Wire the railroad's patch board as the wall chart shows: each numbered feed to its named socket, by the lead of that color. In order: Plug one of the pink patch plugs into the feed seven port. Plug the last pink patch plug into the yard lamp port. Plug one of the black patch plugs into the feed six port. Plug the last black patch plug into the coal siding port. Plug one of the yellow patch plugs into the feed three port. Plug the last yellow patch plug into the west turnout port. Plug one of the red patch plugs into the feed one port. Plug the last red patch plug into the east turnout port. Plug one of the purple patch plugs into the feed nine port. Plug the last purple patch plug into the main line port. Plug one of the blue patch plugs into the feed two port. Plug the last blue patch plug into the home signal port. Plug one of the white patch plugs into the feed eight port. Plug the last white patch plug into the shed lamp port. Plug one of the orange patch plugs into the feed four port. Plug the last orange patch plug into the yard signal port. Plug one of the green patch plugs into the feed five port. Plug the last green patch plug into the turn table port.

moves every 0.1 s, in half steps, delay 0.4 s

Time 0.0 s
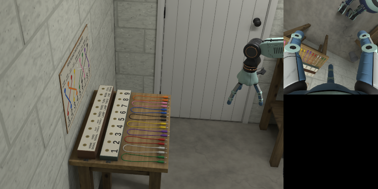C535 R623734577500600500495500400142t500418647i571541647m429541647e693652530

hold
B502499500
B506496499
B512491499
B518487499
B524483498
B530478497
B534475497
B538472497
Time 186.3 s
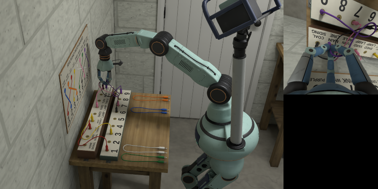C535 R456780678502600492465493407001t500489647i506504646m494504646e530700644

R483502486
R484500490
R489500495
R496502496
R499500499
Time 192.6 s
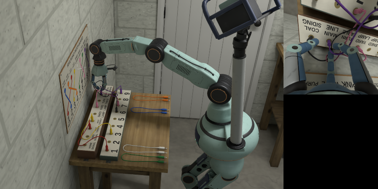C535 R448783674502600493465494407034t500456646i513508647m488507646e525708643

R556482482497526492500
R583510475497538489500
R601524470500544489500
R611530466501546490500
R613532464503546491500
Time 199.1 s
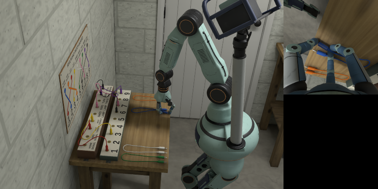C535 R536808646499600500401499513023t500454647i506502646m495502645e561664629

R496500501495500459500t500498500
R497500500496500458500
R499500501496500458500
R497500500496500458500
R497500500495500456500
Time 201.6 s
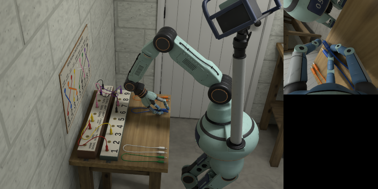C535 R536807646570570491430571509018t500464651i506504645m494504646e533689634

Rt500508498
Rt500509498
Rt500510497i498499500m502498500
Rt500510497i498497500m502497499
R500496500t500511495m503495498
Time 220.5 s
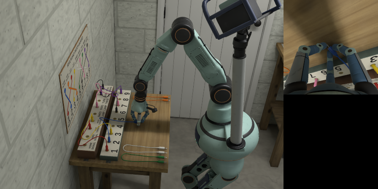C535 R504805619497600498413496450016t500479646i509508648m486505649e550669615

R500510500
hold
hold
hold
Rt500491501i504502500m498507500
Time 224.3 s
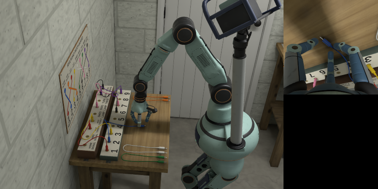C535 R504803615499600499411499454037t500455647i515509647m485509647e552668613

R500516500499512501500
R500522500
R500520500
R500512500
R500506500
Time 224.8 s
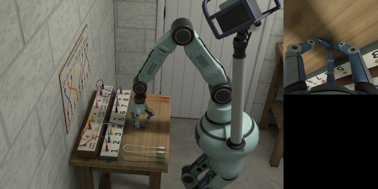C535 R503805615499600500404499472037t500455647i515509647m485509647e550669613

hold
Rt500501499
hold
Rt500501499i497498500m503498500
hold
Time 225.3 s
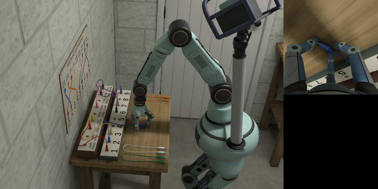C535 R503808615498600499404498473037t500455647i515509647m485509647e547671613

hold
Rt500500501i497498500m503498500
Ri497498500m503498500
Rt500500502i496498500m504498500
Ri496497499m504498499
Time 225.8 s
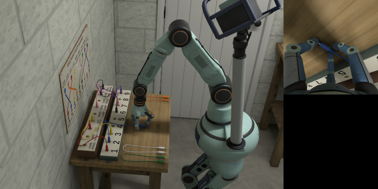C535 R503809615498600499404498473033t500456646i513507647m487507647e547671613

Ri496497498m505498498
Rt500499500
Rt500499499i498499499m503498499
Rt500497498
Rt500497498
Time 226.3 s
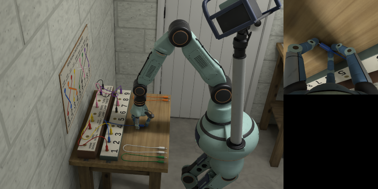C535 R503808615498600499404498473026t500456648i508504647m492505647e547671613

Rt500498498
Rt500501500
Rt500502501
hold
R500500500501500496500t500503501
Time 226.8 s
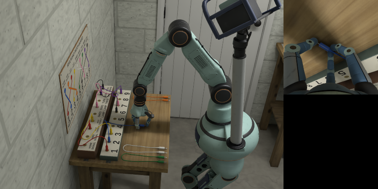C535 R503809615498600499404498473025t500453646i507503646m494503646e547671613

R499500499505500483500t500504501
R497500500509500467500t500505501
R497500500512500462500t500501500
R496500499513500460500t500498500
R496500499512500459500
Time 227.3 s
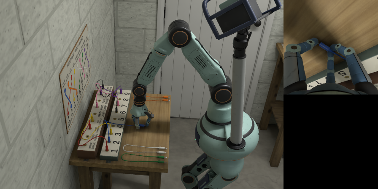C535 R503809615501600500404501473023t500455647i507503646m494503646e547671613

R497500500512500459500
R499502499512500459500
R499502499512498459500
R499502499512500459500
R499500499512500462500
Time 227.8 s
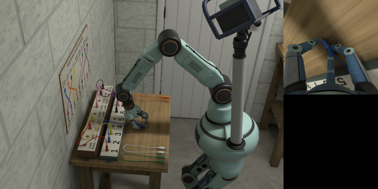C535 R503808615537592510411538475022t500456647i506503646m495503646e536682610

R500500500507500476500
hold
R501500501
hold
hold
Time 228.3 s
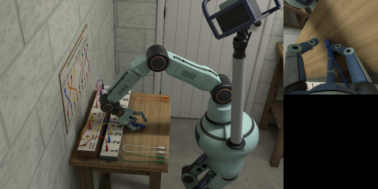C535 R503807615567572519431570480022t500455647i506503646m495503646e523700607

hold
hold
Rt500505501
Rt500503502
Rt500503502
Rt500503502
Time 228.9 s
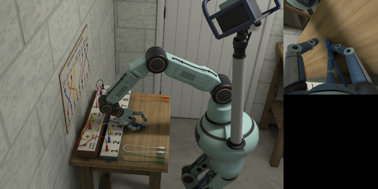C535 R503807615568571519432571481022t500455647i506503646m495503646e522702607

Rt500504502
hold
Rt500506501
Rt500507500
Rt500508500
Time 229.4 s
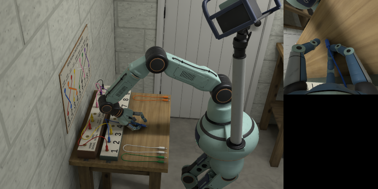C535 R503807615568571519432571481019t500460650i506503646m495503646e522702607

Rt500508499
Rt500508499
Rt500508499
Rt500508499
R500496500t500508499
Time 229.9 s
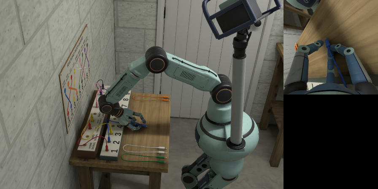C535 R503807615568571519432571481013t500470651i506503646m495503646e522702607

R500490500t500508498i499500500
R500480500t500510496i499499499m500500499
R500474500t500512495i498497499
R500468500t500512495i498495498
R500466500t500510496i497494498m500499499
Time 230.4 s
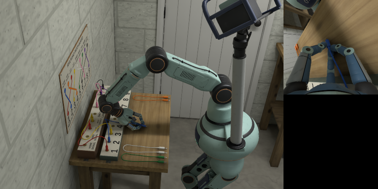C535 R503807615568571519432571481006t500480650i506504646m495503646e522702607

R500470500i497492496m501498499
R500478500
R500488500
hold
hold
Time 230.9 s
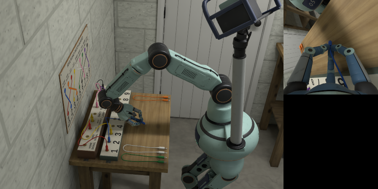C535 R503799615568571519432570480002t500488647i506505646m494504645e524697607

R500490500
R499478499
R493456496503502503500
R486434489507506507500
R467418474514516517500
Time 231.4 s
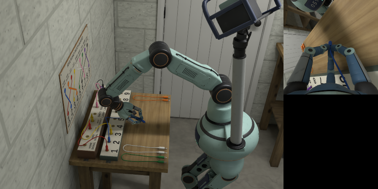C535 R503797615568571519432571481002t500488647i506505646m494504645e525695607

R444414457520524525500
R423426442523534536500
R413446432523540542500
R405462428520544542500
R404478427519548541500
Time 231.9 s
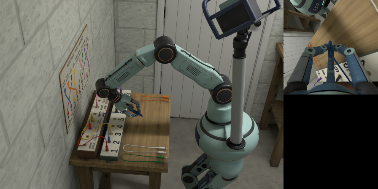C535 R498781611563575519424565492002t500488647i506505646m494504645e530688606

R404490427513550541500
R404494427509552539500
R405496428506554540500
R405498428502558538500
R405500428498560537500
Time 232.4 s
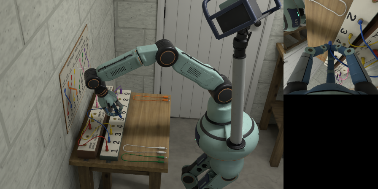C535 R472769593539591516412531536002t500488647i506505646m494504645e531689599

R410504432496558535500
R423512442493552530500
R440522456492542523500
R463538475493524516500
R483550489497512509500
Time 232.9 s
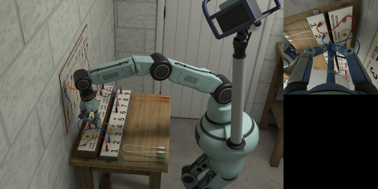C535 R446768574512599507437503578002t500488647i506505646m494504645e524702591

R496550499
R500548503
R503534506500500500500
R503520506
R503510503
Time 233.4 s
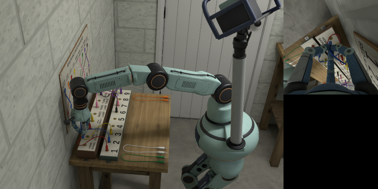C535 R435777565498600501460498592002t500488647i506505646m494504645e520713587

hold
R500500500
hold
hold
hold
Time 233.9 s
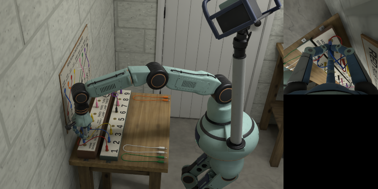C535 R436783566499600501460498592002t500488647i506505646m494504645e520712588

R500504503
R499506504
R500508506
R501508504
R503508503
R503508503
hold
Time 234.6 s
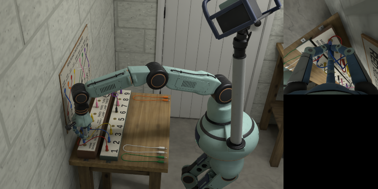C535 R436784567499600501460498592002t500488647i506505646m494504645e520712588

R500502500
hold
R500502500
Rt500502499i500499500m499500501
R500506500t500505497i496497497m503498498
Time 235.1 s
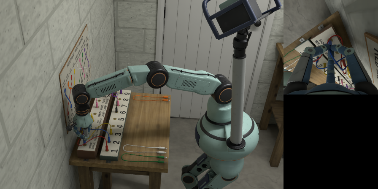C535 R436786568498600501460498592002t500488647i506505646m494504645e520711589

R499510499t500509495i491494494m508495495
R499514499t500512494i488491492m512493492
R499514499t500513494i487490491m513492492
R499516499i486489490m513492491
R500518500
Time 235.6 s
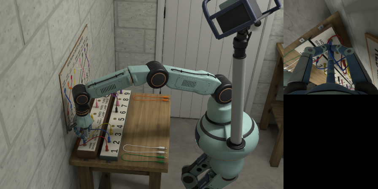C535 R436786568498600501460498592002t500489646i506506646m494504645e520711589

R501520499
R501524499500500497500
R500528500
R500528500
R499502499500500500500
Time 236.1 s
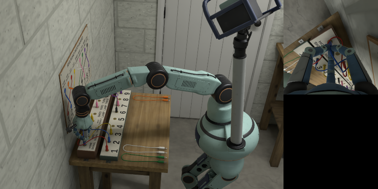C535 R436788568498600501460498592001t500490646i506506646m495504644e520712589

hold
hold
R500504500
hold
hold
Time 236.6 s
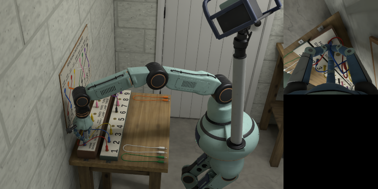C535 R436789567498600501460499592001t500489646i506506646m495504644e519713589

R500500500501500499500
R500498500
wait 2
Rt500495499i504502500m496502500
hold
Rt500495499
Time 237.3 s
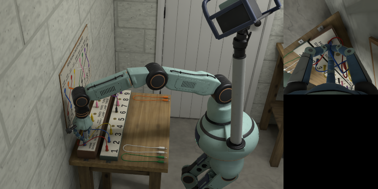C535 R436789567499600501460498592001t500489646i506506646m496504644e519713589

Rt500495499i504502499m496502500
Rt500494500i505502501m494503502
Rt500493500i504501501
Rt500491501i502500501
Rt500491501m499500501
Rt500490501
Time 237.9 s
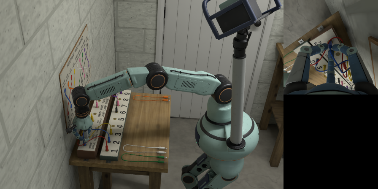C535 R436789567499600501460498592011t500483645i510508645m491506644e519713589

Rt500490501
Rt500490500
Rt500490500
R500498500t500491500
R501490501
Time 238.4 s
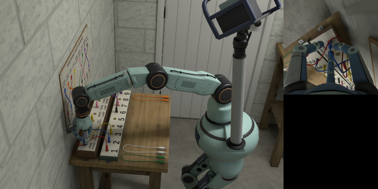C535 R436789567499600501460498592025t500469646i513509646m487508647e519713589

R503478500
R504458501
R504438501500500497500
R506418503
R510414501
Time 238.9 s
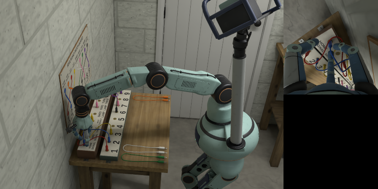C535 R436787568499600501460498592034t500456647i513509646m487508647e520713589

R520426503501496499500
R533448504503490497500
R557478505503482494500
R581504506503472491500
R601520508503466491500
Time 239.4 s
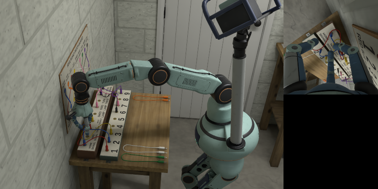C535 R438768568500600501460499592034t500455647i513509646m487508647e522708589

R615528508504464493500
R620532508503464494500
R618534508499464496500
R618536508499462496500
R619536509499462499500
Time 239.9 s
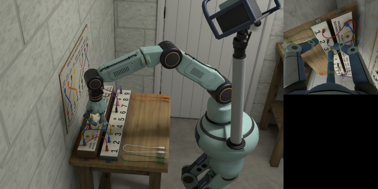C535 R458767569504600504440499580034t500455647i513509646m487508647e534687592

R618534508497462500500
R619532509497462500500
R618534511497462500500
R616536509494462500500
R606540508494464500500
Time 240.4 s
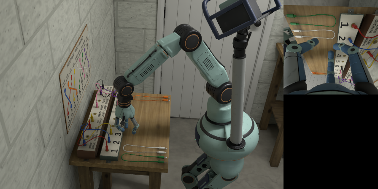C535 R490776571503600505416500554034t500455647i513509646m487508647e553668596

R592544506496466501500
R564552503496476501500
R538556501497486500500
R517554503
R504548504
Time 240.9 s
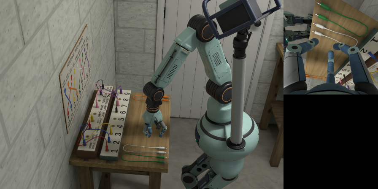C535 R520786573500600502402499521034t500455647i513509646m487508647e569659600

R499536507
R499520507500502500500
R500508503
hold
R500500500
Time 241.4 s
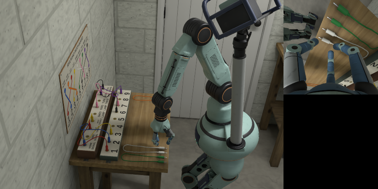C535 R528800574499600500401499512034t500455647i513508646m487508647e565661597

hold
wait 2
R500510500500498500500
R500522500500496500500
R500526500
R500522500
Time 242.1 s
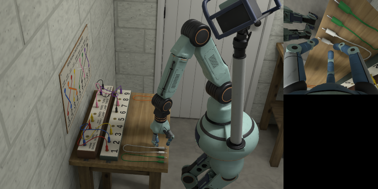C535 R528802575499600500401499513034t500455647i513508646m487508647e562663596

R500516500
R500512500
hold
R500502500t500499500
hold
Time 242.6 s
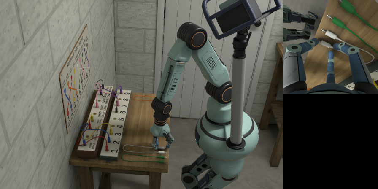C535 R528807575499600500401499511034t500455647i513508646m487508647e558665594

hold
hold
Rt500501500
hold
R500502500t500502500
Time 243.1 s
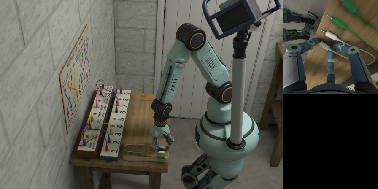C535 R528808575499600500401499511035t500455647i513508646m487508647e557666594

R500504500
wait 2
Rt500500501
Rt500499500
Rt500498500
Rt500497500i500499501
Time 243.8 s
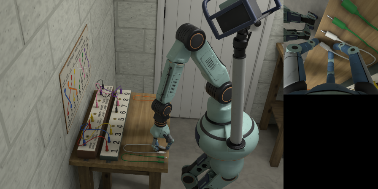C535 R528808575499600500401499511034t500456646i513508646m487508647e557666594

hold
Ri497498500m503498500
Rt500501500i497498500
Rt500502499i497498500
Rt500504500i497498500m503498500
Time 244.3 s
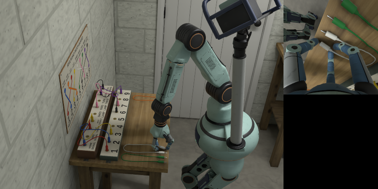C535 R528809575499600500401499511035t500455647i513508646m487508647e557666594

Rt500504499i496497499m504498499
Rt500504500i495497499m504498499
Rt500502500i496498499m503498499
Rt500500501i495497498m504497499
Rt500497501i494497497m504497498
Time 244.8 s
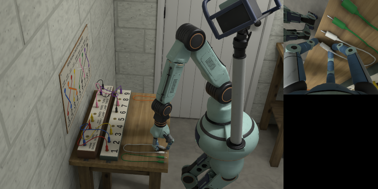C535 R528809575499600500401499511029t500455646i510506647m490506647e557666594

Rt500496501m505496498
Rt500495500
Ri499500499m503499499
Rt500499499m502501499
Rt500502499i499501499
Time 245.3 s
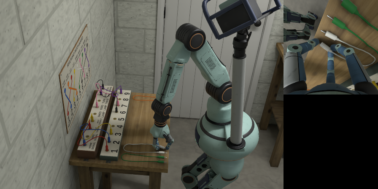C535 R528808575499600500401499511023t500456647i506503646m493504646e557666594

Rt500503500
hold
hold
R497500503500500483500t500502500
R496500501497500466500t500503500
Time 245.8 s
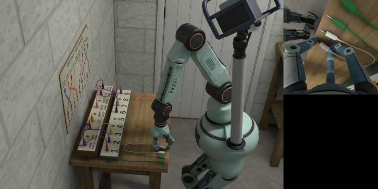C535 R528809575499600500401499511025t500453646i507503646m493503646e557666593

R496500499494500458500t500502500i499500500
R496500499495500456500t500499500i499500500
R497500500495500456500t500499500
R497500500496500458500t500499500
R497500500496500458500
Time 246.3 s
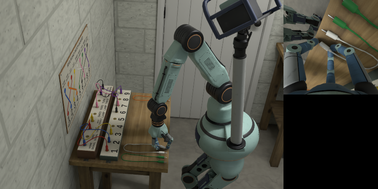C535 R528808575511599499401511511023t500456647i506503645m494503646e553668594

R499500501496500458500
R499502501496500458500
R499502501497500460500
R499502501497500475500
hold
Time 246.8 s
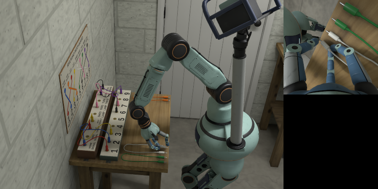C535 R528808574549587495414549509023t500455647i506503646m494503646e540680594

hold
hold
R500500500
hold
Rt500505501
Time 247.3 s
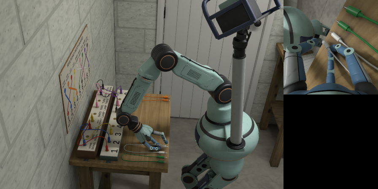C535 R528807574571570492430571507023t500455647i506503646m494503646e530692594

Rt500503502
Rt500503502
Rt500503502
hold
Rt500504502
Rt500504501
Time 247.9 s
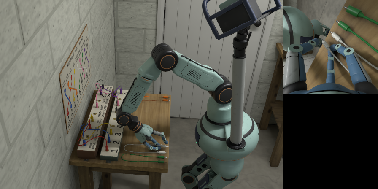C535 R528807575571570492430571507021t500458648i506503646m494503646e530691594

Rt500505501
Rt500507500
Rt500507500
Rt500508499
Rt500508499
